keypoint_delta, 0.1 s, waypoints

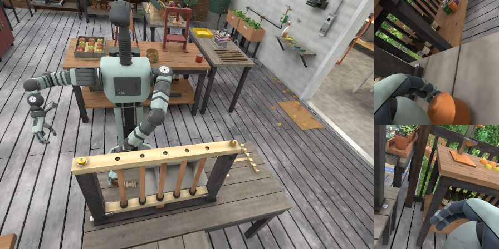R -581 856 704, 49 87 -8, -17 0 -99, 45, tips 13 10 104, 20 68 105, 5 68 105, -8 34 55. L -274 1130 656, 1 100 0, 42 0 91, 43, tips 13 -12 104, 20 -68 105, 5 -67 105, -8 -34 49. Base. Camera 1814, 10 68 73, 99 -15 0

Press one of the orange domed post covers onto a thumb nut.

R500500500499500496501500505t500500500i501500500m500500500r500500500 L536412506490500486502498513t501483497i499509499m500509498r500499498 B500500500
